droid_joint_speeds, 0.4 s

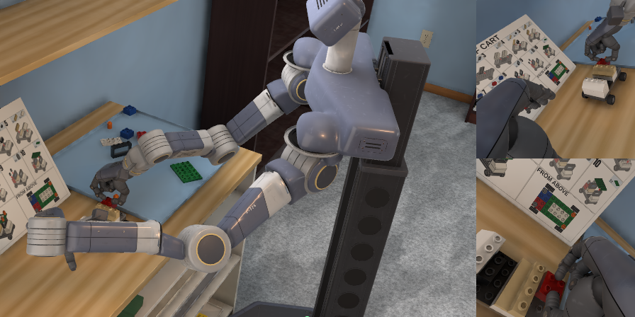R joints -13 47 -42 74 -6 -96 67, 555 36 65, 3 -1 -100, 94 -34 3, 8, tips 18 31 107, 18 62 108, 7 45 63, -10 42 57, -22 42 51. L joints 42 73 -38 33 90 -101 -67, 583 337 170, -11 -34 -94, -50 83 -24, 96, tips 15 12 123, 21 -106 124, 4 -106 125, -13 -107 122, -28 -104 102. Torso joints 487. Base. Camera 258 1388 1098, -1 -85 -53, -99 -5 11

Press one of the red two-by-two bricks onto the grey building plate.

[0.01, 0.03, -0.06, -0.05, 0.05, 0.04, 0.03, 1.00, 0.000, 0.000, 0.000, 0.000, 0.000, 0.000, 0.000, 0.000, 0.000, 0.000, 0.000, 0.000, 0.000, 0.000, 0.000, 0.00, 0.00, 0.00, 0.00, 0.00, 0.00, 0.00, 0.00, 0.000, 0.000, 0.000, 0.000, 0.000, 0.000, 0.000, 0.000, 0.000, 0.000, 0.000, 0.000, 0.000, 0.000, 0.000, 0.000, 0.000, 0.000, 0.000]
